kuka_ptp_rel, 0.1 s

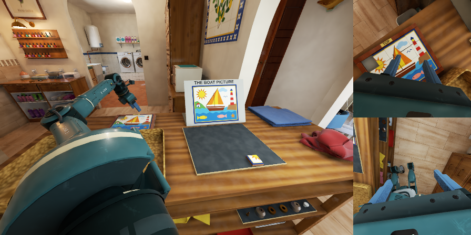R joints 162 36 -125 90 -37 106 -137, 357 -214 398, 0 0 -100, 0 -100 0, 110. L joints 103 111 -85 65 -88 80 -31, 231 781 123, 42 13 -90, 28 -96 -1, 58. Torso joints 350. Base. Head 57 30. Camera 79 76 443, 47 73 -50, 84 -55 0

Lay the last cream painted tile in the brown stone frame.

R: PTP_REL {A1 -0.01, A2 -0.04, A3 0.01, A4 -0.08, A5 0.01, A6 0.05, A7 -0.02}
L: PTP_REL {A1 1.41, A2 0.05, A3 -0.81, A4 1.77, A5 1.71, A6 2.22, A7 -5.52}
